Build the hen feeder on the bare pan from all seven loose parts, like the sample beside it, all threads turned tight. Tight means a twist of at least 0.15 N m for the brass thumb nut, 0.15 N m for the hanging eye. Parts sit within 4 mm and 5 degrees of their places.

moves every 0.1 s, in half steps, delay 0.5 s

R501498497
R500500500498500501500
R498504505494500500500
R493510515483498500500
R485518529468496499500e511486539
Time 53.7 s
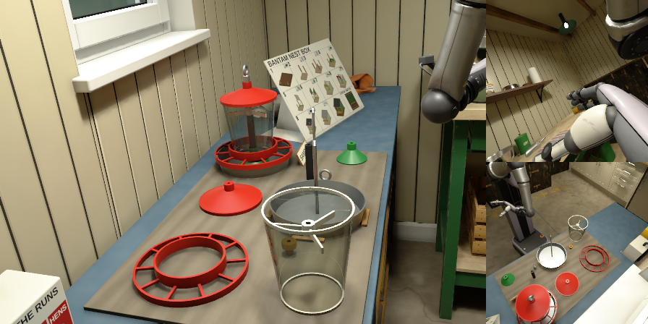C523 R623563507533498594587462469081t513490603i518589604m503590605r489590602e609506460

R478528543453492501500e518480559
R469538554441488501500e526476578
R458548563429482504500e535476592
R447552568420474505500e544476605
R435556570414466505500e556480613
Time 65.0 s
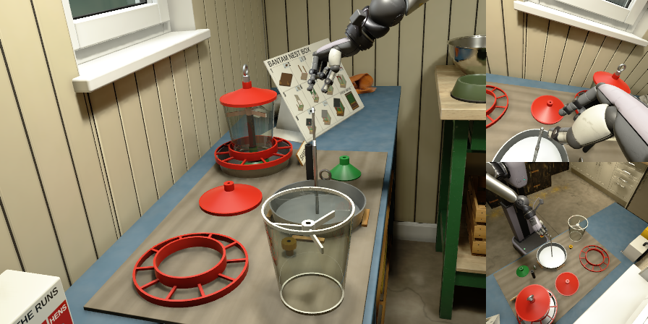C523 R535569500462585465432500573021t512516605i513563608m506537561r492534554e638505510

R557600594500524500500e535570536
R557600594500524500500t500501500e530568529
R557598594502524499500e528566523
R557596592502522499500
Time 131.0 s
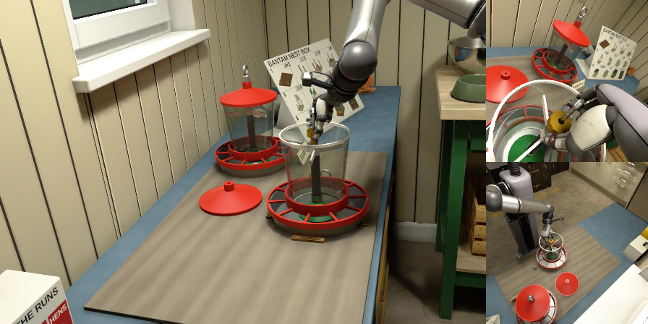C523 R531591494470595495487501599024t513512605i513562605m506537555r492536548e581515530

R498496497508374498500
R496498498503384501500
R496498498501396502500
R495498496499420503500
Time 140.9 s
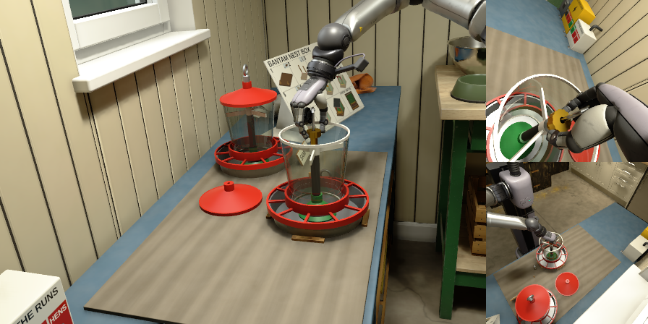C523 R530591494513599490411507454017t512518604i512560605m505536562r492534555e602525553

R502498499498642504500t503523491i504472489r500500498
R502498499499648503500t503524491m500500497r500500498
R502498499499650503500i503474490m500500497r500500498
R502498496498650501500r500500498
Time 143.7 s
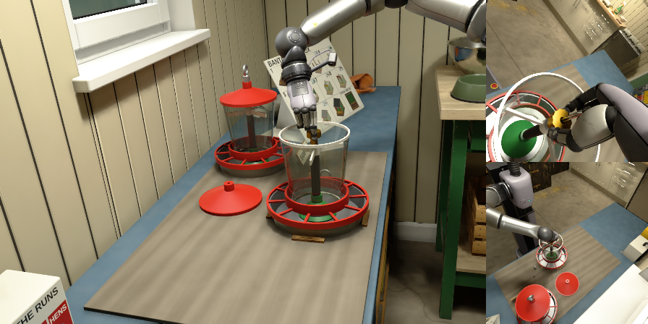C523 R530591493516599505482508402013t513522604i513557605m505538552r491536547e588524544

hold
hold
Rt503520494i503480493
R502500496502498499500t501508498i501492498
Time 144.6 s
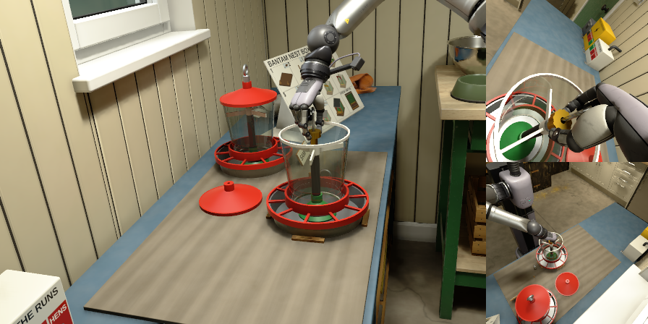C523 R530591493514599494427506432013t512522604i512557605m505538552r491536547e598513545

R499498498502376499500t501495500i501504500m500498506r501498505
R500500496502362499500m500500506r501498506
R501498493500354500500m500500505r500499505
R503498494500352500500m500500504r500500504
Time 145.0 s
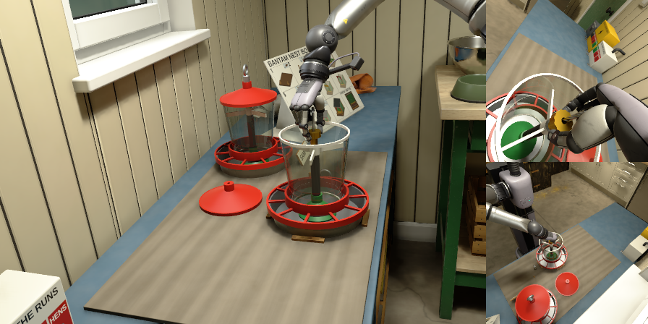C523 R530591493515599496432507427018t512519604i512560605m505538552r491536547e597514545

R504498495499352498500m500499503r500500503
R505498497501352497500m500499502
R505498497502354499500
R505498497502354499500m500500501
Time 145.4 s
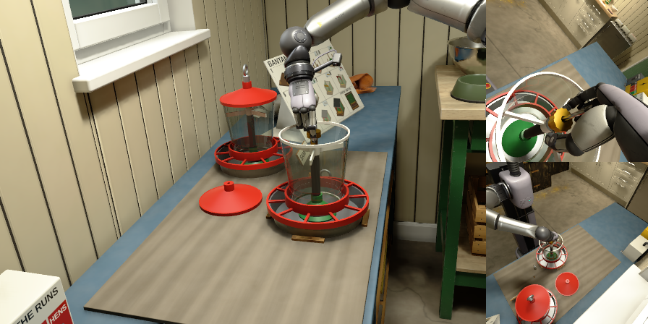C523 R530591494515599507493508401024t512514604i513564605m505537558r492534552e589525545

R505496497502354499500
R505496497502352499500e483466445
R504496500502352499500e495442450
R505498502503352498500
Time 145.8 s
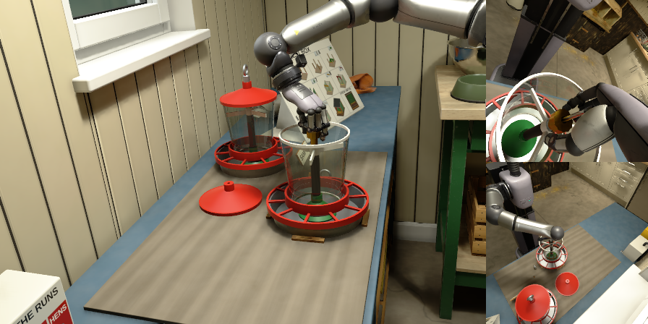C523 R530591493505599515569507428024t512514604i513564605m505536562r492534555e576530533

R505498502503354498500
R504498502502354499500
R503498501502354499500
R501496502502352499500
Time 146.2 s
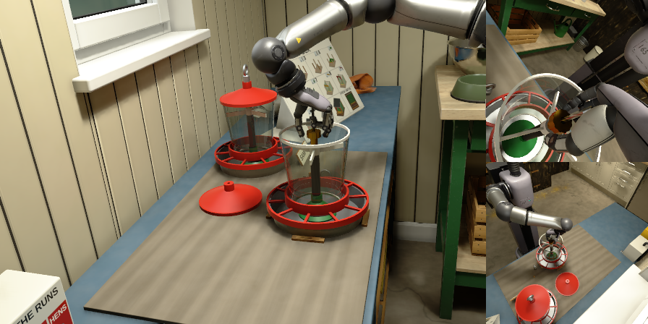C523 R530591493492599513600507502024t512514604i513564605m505536562r492534555e570529523

R501496502502352499500
R501496502502352499500
R500498500502354499500
R500498500502354499500
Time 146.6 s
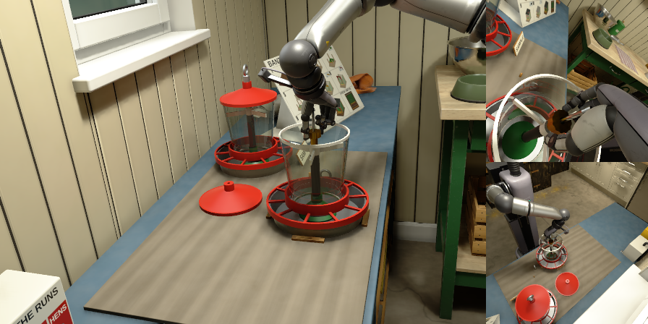C523 R531591493485599504566507575024t512514604i513564605m505536562r492534555e572520519

R499498498502354499500
R499498498503354501500
R498498497501354502500
R498498497501360502500e572538574
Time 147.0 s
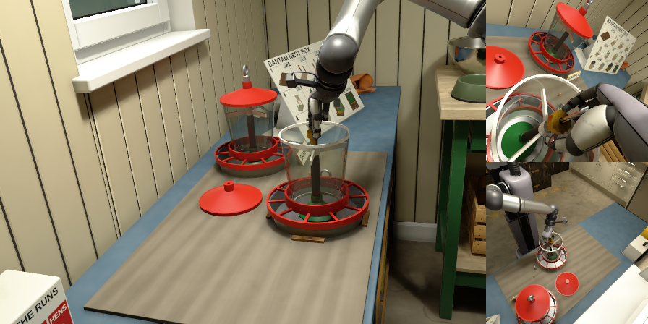C523 R530591494487599492489507599024t512514604i513564605m505536562r492534555e579514527

R496498498501368502500
R496498498501380502500e539536540
R495498498501390502500
R495496496501416502500
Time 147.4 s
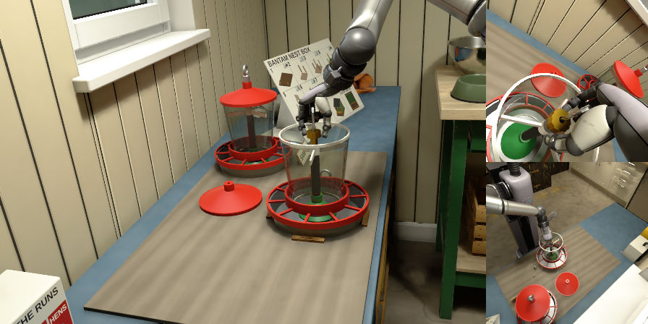C523 R530591494498599485420508559024t512514604i513564605m505536562r492534555e591513540

R496496498
R498498497501478502500
hold
hold
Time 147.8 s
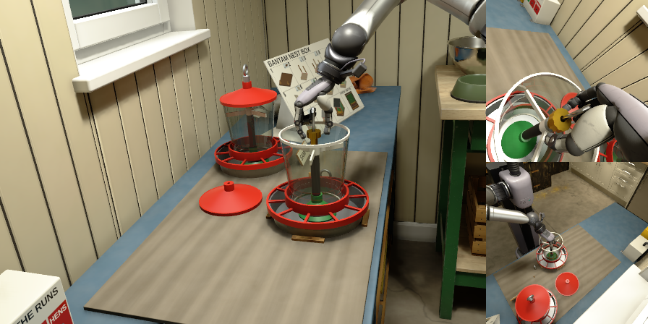C523 R530591494509599487401508490024t512514604i513564605m505536562r492534555e601519550

hold
R503500498t500505500i499495500
R503500498500498500500
hold
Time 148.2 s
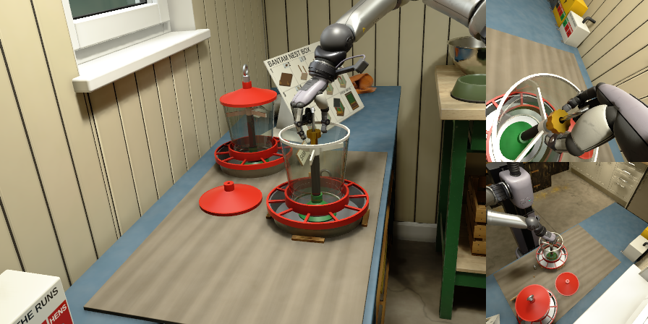C523 R530591494512599490408507462024t512514604i513564605m505536562r492534555e602522552

R502498496500504500500t500503500i500495500
R501498497500532500500t500503500i500495500
R502500496500562500500t500503500i500499500e498474488
R503500498500594500500t500503501e488476484
R505498497500614500500t500503500
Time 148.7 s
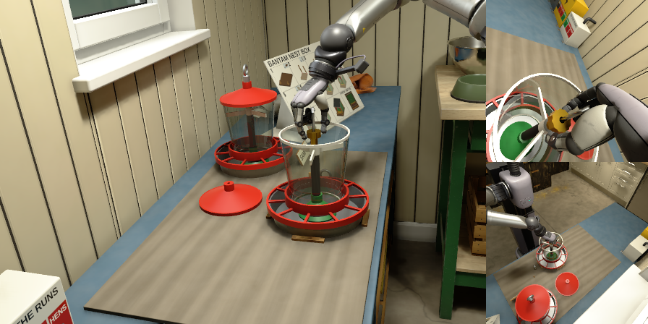C523 R530591494512599490408507461020t513517604i512561605m505536562r492534555e602522552

R503498498498630501500t500504500
R501498497498640504500t500505500
R501498497498646504500t500501499i500496499e422478427
R501498497499650503500t501511497i502486497m500500498r500500499
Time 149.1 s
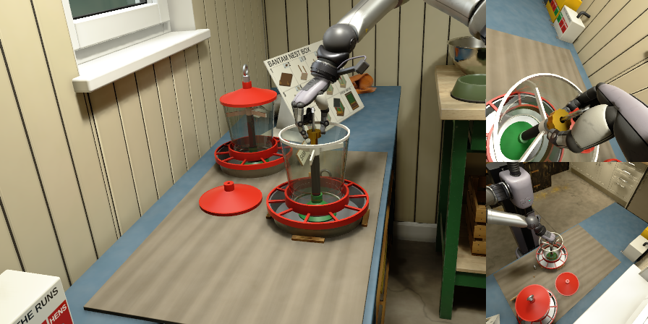C523 R530591494511599488404507474015t513520604i512559606m505536562r492534555e602520551

R502498499499650503500t502521493i503477493m500500497r500500497
R501498497501650502500t503527489i504473490
R502498496500650500500t504528489i504475491m500500497
R502498496500650500500t504529489m500500497r500500498
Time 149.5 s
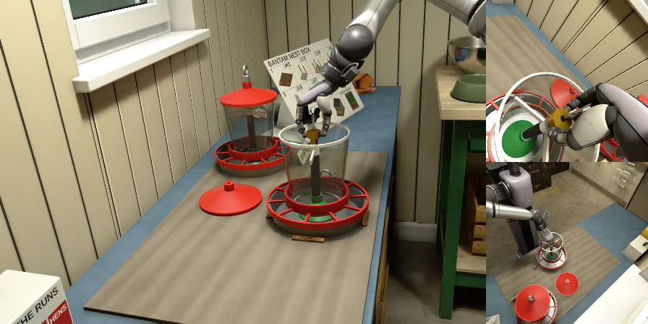C523 R531591494502599485409508540014t512522605i512561606m505536562r492534555e596516545

R502498496498650501500t505528489r500500498
R499500498500650500500i499475490m500500497r500500498
R499500498500650500500t510527490r500500498
R500498500500650500500
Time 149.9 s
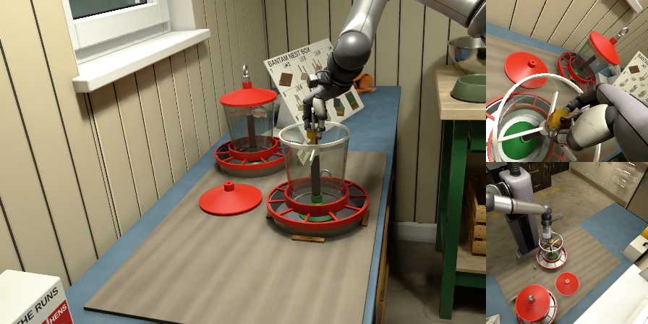C523 R530591494489599489469507595012t512522604i512557605m505536560r492534553e582514532

R500500500498650501500t512527490m500500498r500500498
R500500500498650501500
R498500501498650501500
R499500503498650501500i500476490m500501499r500501499
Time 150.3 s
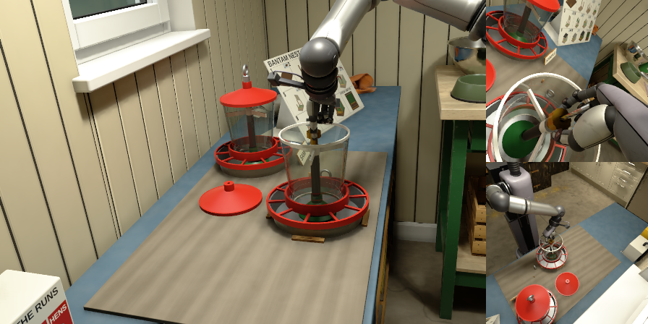C523 R531591493484599501550507586010t507524604i520557606m505537557r492534551e573518521

R500500504498650501500
R500500504498650501500
R500498504498650501500i504478492m500501499r500501499e552500583
R500498504498652501500e568502595
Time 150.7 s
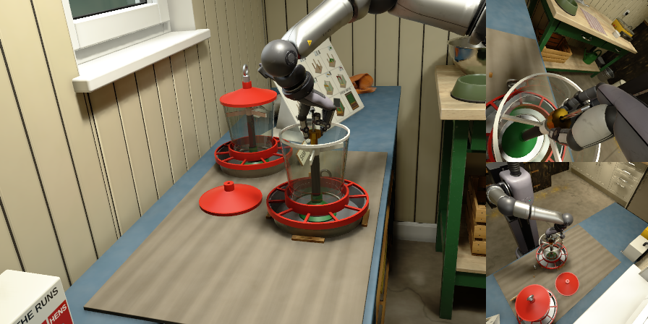C523 R530591493490599512598507521012t512522605i517557605m505537554r492534549e570524519

R502498503498652501500e578500596
R503498505499652503500
R504498502499650503500t502528488i503477491r500501500
R505498502498650504500
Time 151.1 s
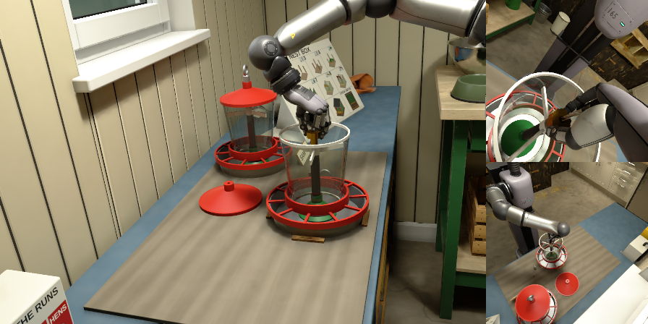C523 R530591493503599516581507441012t516522605i512557605m505537553r492535548e573527526

R506498499497638502500
R505498497495620503500e554408486
R504498495497586502500
R504498495t502526489i505475491
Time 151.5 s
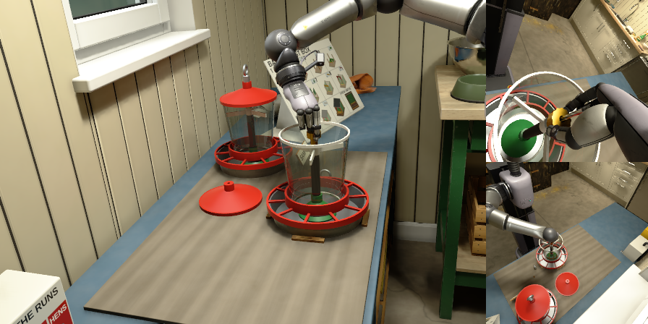C523 R530591493514599509510508401012t516523605i513558605m505538553r492536547e584526541

hold
hold
Ri498474489
R503498494501500502500t508526489i495474489
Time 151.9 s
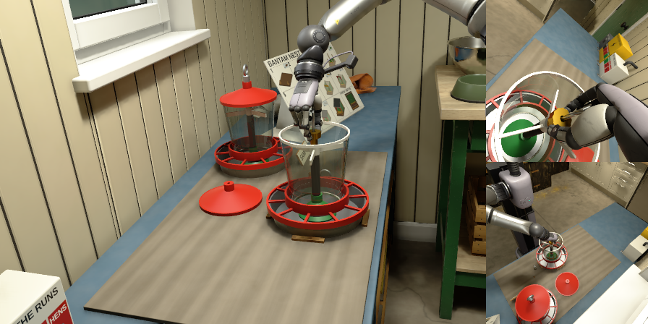C523 R530591494516599497436508423012t516524604i512558605m505538553r492537547e596515545

Rt510525490
Rt508518494i499483495
Rt503513497i501490498r500500499
Rt501510498i501493499
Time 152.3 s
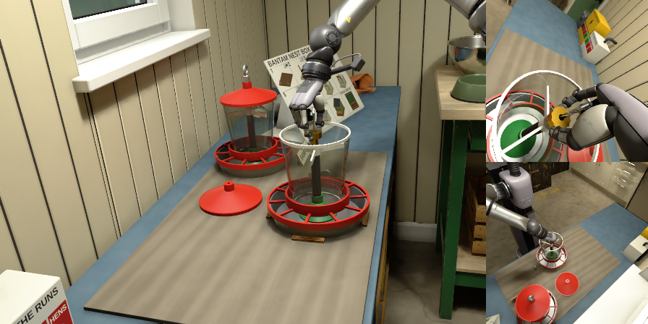C523 R530591494515599493421508439011t511524604i522557606m505538553r492537547e598509542

Rt498502500i500498500r499500500
R502498496t498499500i500500499r500500501
Rt499498500i500501500
R501498497500490500500t499497499i500503499
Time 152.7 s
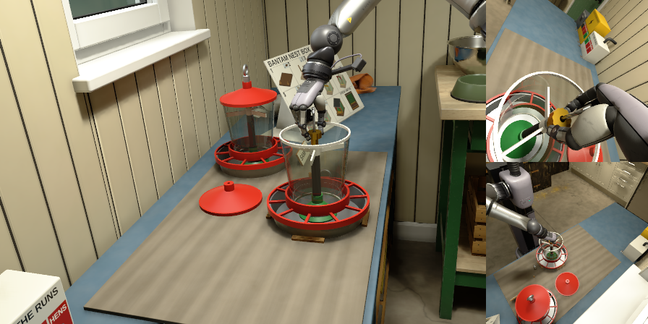C523 R530591494514599494421507439012t517523604i512558605m505538553r492537547e598508542

R501498497500464500500t499493499i500505500m500500501
R499498498500430500500t498493500i500506500m500499504r500499504
R499500498502394499500i501503500m500500505
R499500498502370499500t498498500m500500505r500499504
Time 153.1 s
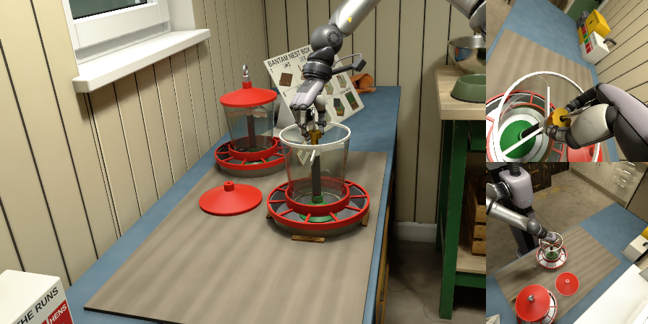C523 R530591494514599494421507439015t516522605i512559605m505538553r491537547e598508542

R500500496502356499500m500500505r500499504
R502498495500350500500m500499504r500499504
R503498494500348500500t499500500m500499504r500499503
R504498495501348497500r500499502
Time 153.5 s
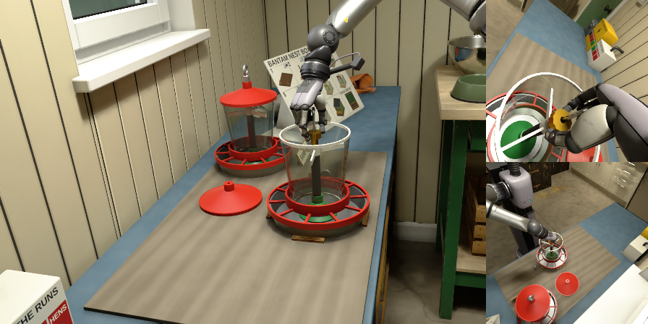C523 R530591493515599496432507427022t515516604i512564605m505538554r492536548e597513544

R504498495501348497500
R504498495501348497500
R505498497502348499500
R506496499502348499500
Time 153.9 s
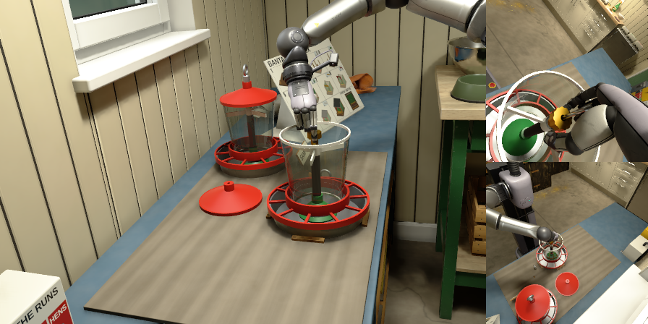C523 R530591493514599508501508400024t513514604i513565605m505537560r492535554e586526542

R506496499502348499500e484466447
R506496499502348499500e496444452
R504498500503348498500
R505498502503348498500e518440487
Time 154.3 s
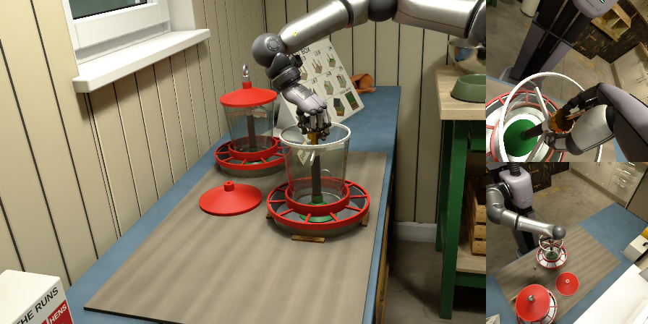C523 R530591493503599515576507436024t513514604i513565605m505537562r492534555e574530529

R504498502502348499500
R504498502502350499500
R501498502502350499500
R501496502502350499500
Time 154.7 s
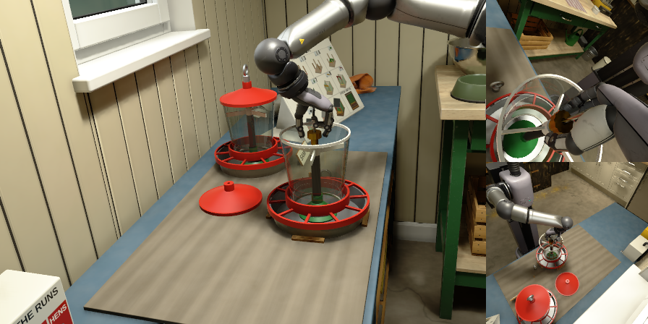C523 R530591493491599512599507516024t513514604i513565605m505537562r492534555e570526520

R500496500502348499500
R500496500502348499500
R499498498503348501500
R499498498503348501500
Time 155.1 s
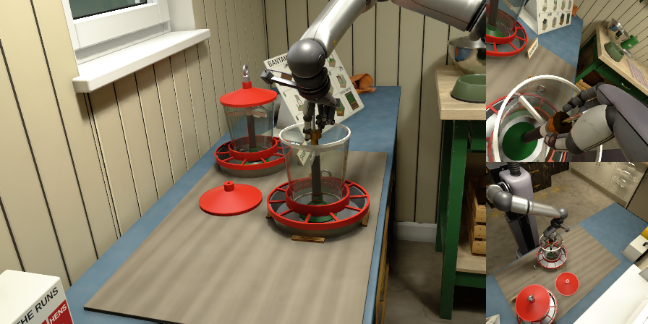C523 R531591494484599502553507585024t513514604i513565605m505537562r492534555e574517520

R498498497503348501500e585526592
R498496497503352501500e582538587
R498498497503364501500
R497498499501376502500e548536549
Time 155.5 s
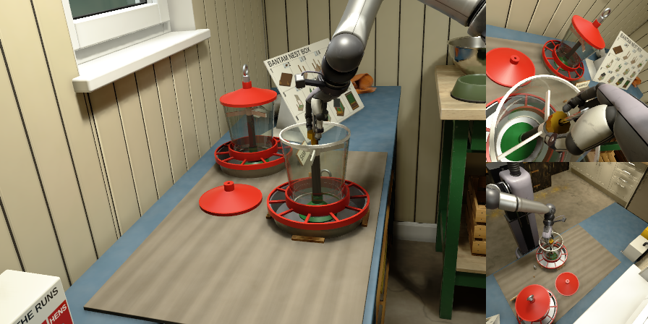C523 R530591494489599489471507595024t513514604i513565605m505537562r492534555e582512530

R496498498501386502500
R495498496501394502500
R495496496501414502500
R496498498501446502500
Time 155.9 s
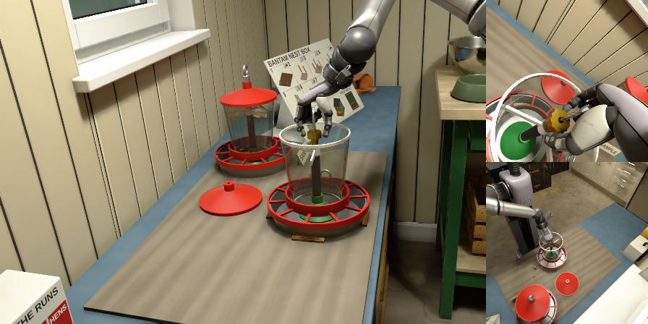C523 R530591494501599485409508541024t513514604i513565605m505537562r492534555e595515544

hold
hold
hold
hold
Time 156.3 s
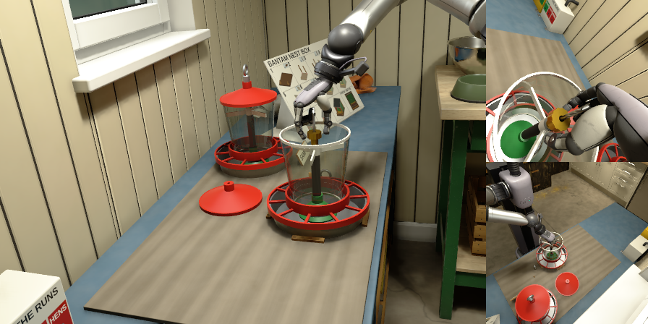C523 R530591494511599488403508476024t513514604i513565605m505537562r492534555e602520551

R502500496
hold
R503500494
hold
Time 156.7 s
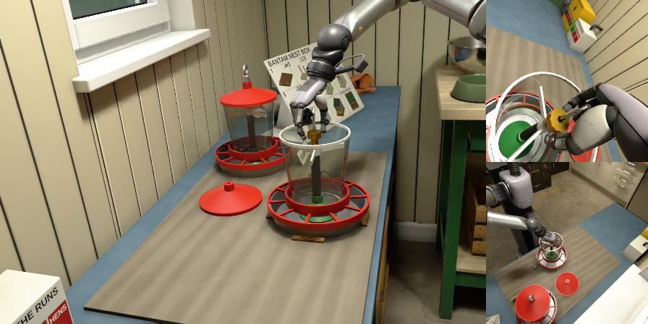C523 R530591494513599491412507454024t513514604i513565605m505537562r492534555e601523552

hold
hold
hold
hold
hold
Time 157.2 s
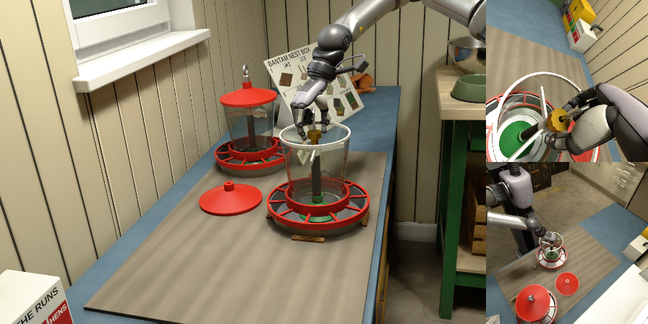C523 R530591493513599491412507454024t513514604i513565605m505537562r492534555e601523552

hold
R500500496
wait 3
Rt500504500i500497500
R501498497500498500500t500505500i500496500
hold
R499498498500504500500t500504500i500496500
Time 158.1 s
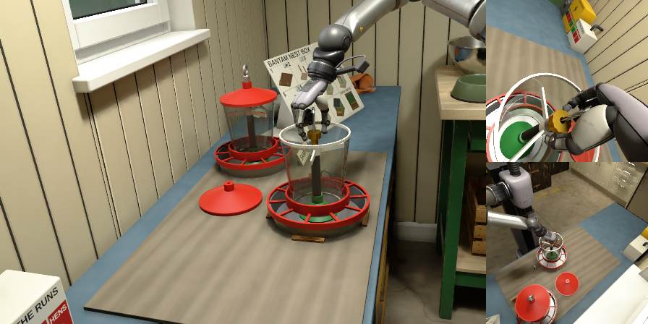C523 R530591493513599491412507454024t513514604i513565605m505537562r492534555e601523552

R502498499500532500500t500504500
R502500499500562500500i500497500e501466486
R503500498500588500500t500499500i500497500e496468484
R502500496498600501500t500504499i500496499
R501498497498612501500t502514496i502486496m500500498r500500498
R502498499497626502500t502523493i503478493m500500497e452478456
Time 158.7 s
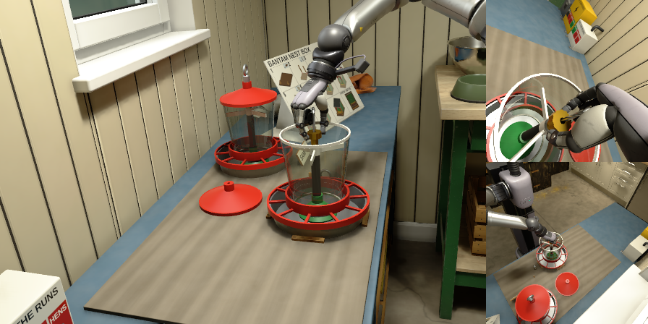C523 R530591493513599491412507453018t513519604i513561605m505537562r492534555e601523552

R502498499498640501500t502525491i503475491r500500497
R503498501499648503500t502519494i502481494m500500497
R503498501499650503500i502481494m500500497r500500498
R504498500499650503500t502522492i504479493r500500498
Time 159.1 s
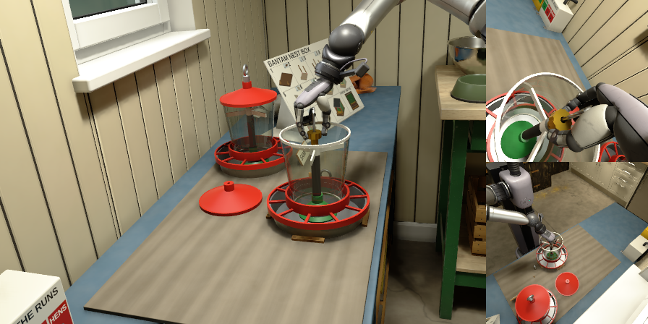C523 R531591493509599488401508492016t512520604i513560605m505537562r492534555e600518550

R504498500498650501500t502524491i503477492m500500497r500500498
R505498497500650500500r500500498
R505500497500650500500m500500498r500500498e442532434
R505500497500650500500m500500498r500500498
